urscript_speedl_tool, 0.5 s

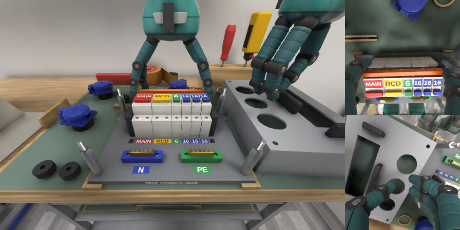R 172 93 203, 0 100 0, -91 0 -42, 21, tips 0 -20 146, 12 18 146, -12 18 147. L -2 118 254, 0 100 0, 100 0 -7, 126, tips 0 77 145, 12 -60 148, -12 -78 145. Base. Head 0 37. Camera 216, 0 60 80, 100 0 0

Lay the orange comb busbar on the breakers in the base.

speedl(in_tool([-0.013, -0.114, 0.020, 0.01, 0.01, 0.90]), a=5) # right
rq_move(213) # right
set_thumb([0.000, 0.000, 0.000]) # right
set_index([0.000, 0.000, 0.000]) # right
set_middle([0.000, 0.000, 0.000]) # right
speedl(in_tool([0.000, 0.001, 0.007, 0.00, 0.00, 0.00]), a=5) # left
rq_move(25) # left
set_thumb([0.000, 0.000, 0.000]) # left
set_index([0.000, 0.000, 0.000]) # left
set_middle([0.000, 0.000, 0.000]) # left
set_base([0.000, 0.000, 0.000])
set_head([0.00, 0.00])
